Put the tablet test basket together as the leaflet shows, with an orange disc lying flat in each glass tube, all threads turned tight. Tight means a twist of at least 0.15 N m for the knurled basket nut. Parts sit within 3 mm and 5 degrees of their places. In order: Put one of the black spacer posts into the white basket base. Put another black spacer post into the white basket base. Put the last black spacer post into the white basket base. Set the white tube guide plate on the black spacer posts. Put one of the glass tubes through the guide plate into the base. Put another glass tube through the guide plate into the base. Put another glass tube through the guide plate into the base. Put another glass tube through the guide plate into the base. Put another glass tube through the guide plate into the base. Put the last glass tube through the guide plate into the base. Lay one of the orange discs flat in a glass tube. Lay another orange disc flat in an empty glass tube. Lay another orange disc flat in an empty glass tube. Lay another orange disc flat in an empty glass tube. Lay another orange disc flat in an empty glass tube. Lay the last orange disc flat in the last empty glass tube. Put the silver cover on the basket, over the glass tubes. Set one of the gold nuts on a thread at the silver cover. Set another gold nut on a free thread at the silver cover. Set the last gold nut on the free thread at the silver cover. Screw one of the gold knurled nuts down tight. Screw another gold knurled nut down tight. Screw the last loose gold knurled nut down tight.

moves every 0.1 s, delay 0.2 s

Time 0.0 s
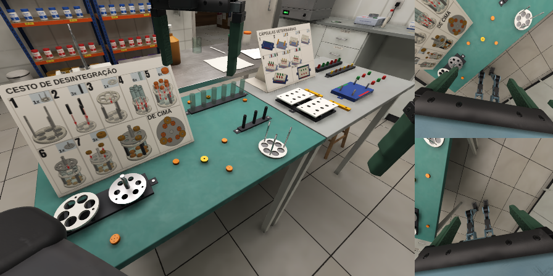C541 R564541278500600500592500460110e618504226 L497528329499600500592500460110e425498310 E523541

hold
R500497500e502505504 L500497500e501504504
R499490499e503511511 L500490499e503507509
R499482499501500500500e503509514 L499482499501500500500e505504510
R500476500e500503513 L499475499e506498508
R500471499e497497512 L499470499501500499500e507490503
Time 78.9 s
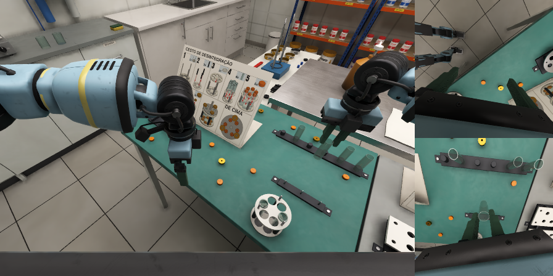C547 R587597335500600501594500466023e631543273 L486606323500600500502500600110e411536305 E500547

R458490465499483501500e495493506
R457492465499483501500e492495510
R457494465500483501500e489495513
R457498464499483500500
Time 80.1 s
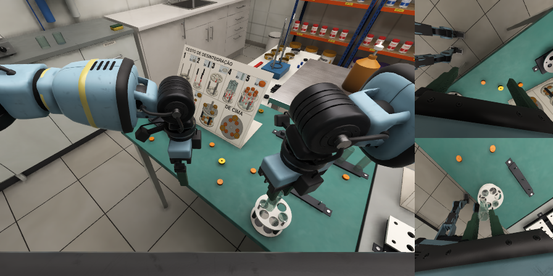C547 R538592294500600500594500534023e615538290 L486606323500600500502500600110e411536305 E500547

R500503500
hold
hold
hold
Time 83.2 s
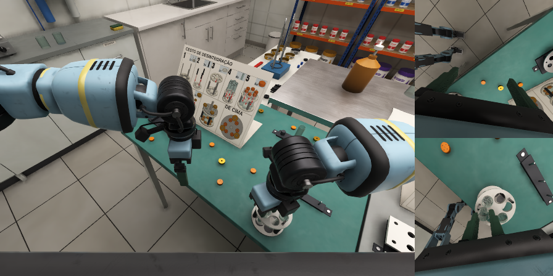C547 R539617295501600500594499534023e615552290 L486605323500600500502500600110e411536305 E500547

R499505499
R500504500
R500503500
R500504500
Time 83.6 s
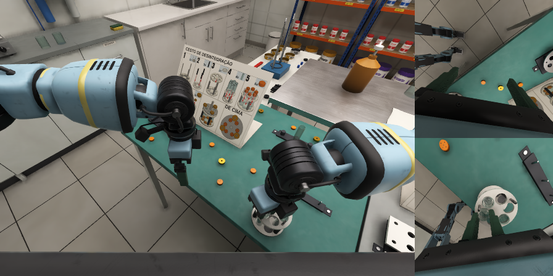C547 R539620295501600500594499534023e614553290 L486605323500600500502500600110e411536305 E500547

hold
hold
R501499500
R501494500
R501490500
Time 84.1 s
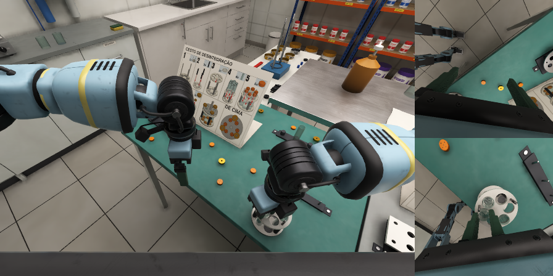C547 R539620295501600500594499534023e614553291 L486606323500600500502500600110e411536305 E500547

R500491500
R499496499
R498500499
R498502498
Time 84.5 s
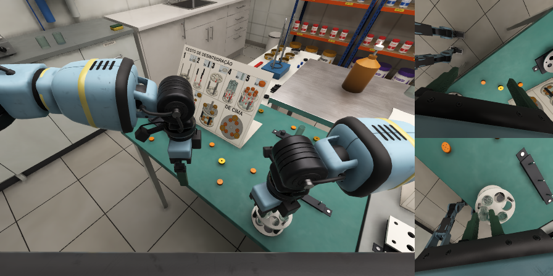C547 R539616295501600500594499534023e615552290 L486605323500600500502500600110e411536305 E500547

R499503498
R499503499
R500503500
R500504500
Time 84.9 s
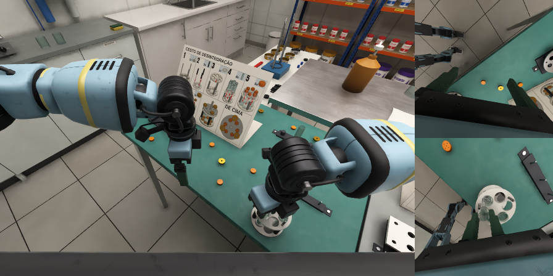C547 R538617294501600500594499534023e614552291 L486605323500600500502500600110e411536305 E500547

R501505501
R501505501
R500504501
R500504500
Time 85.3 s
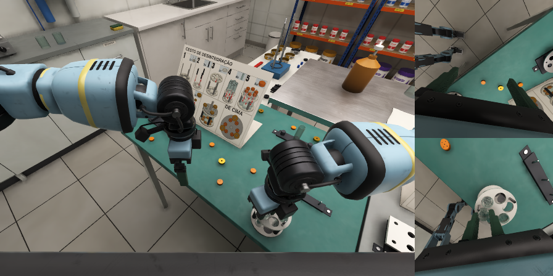C547 R538619294501600500594499534023e614553291 L486605323500600500502500600110e411536305 E500547

R500503500
R500502500
hold
hold
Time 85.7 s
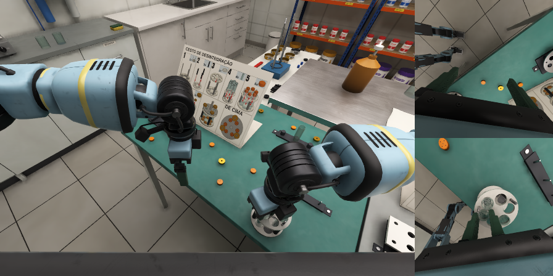C547 R538620294501600500594499534023e614554290 L486605323500600500502500600110e411536305 E500547

hold
R500500500500500500513
hold
hold
hold
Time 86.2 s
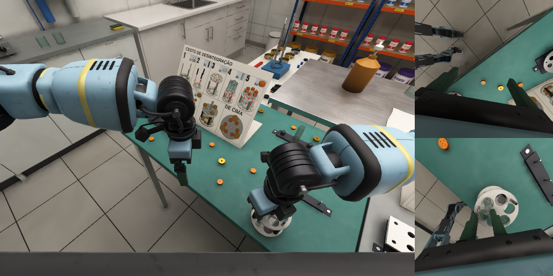C547 R538621294501600500594499534035e614554291 L486605323500600500502500600110e411536305 E500547

R500492500
R500478500
R504470506500502500500
R511472517500506500500
